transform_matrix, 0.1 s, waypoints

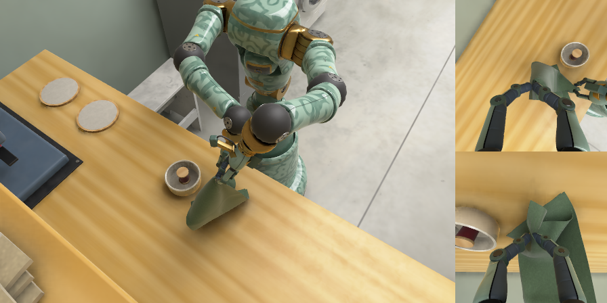R 476 162 67, 41 3 -91, -12 99 -2, 0, tips 0 -5 97, 0 5 98. L 569 224 256, 44 -39 -81, -85 -48 -23, 0, tips 0 6 95, 0 -4 95. Camera 812 462 845, -43 -36 -83, -58 81 -5
right matrix: -0.905 -0.124 0.406 0.476 -0.121 0.992 0.034 0.162 -0.407 -0.019 -0.913 0.067; gripper: 0.000; thumb: 0.000 -0.005 0.097; index: 0.000 0.005 0.098
left matrix: 0.297 -0.848 0.439 0.569 -0.788 -0.478 -0.389 0.224 0.540 -0.230 -0.810 0.256; gripper: 0.000; thumb: 0.000 0.006 0.095; index: 0.000 -0.004 0.095

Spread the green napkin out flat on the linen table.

right matrix: -0.693 -0.593 0.409 0.476 -0.607 0.787 0.111 0.162 -0.387 -0.171 -0.906 0.127; thumb: 0.000 0.010 0.088; index: 0.000 -0.018 0.083
left matrix: 0.185 -0.875 0.447 0.554 -0.915 -0.319 -0.245 0.263 0.357 -0.364 -0.860 0.266; thumb: 0.000 -0.006 0.089; index: 0.000 0.011 0.086
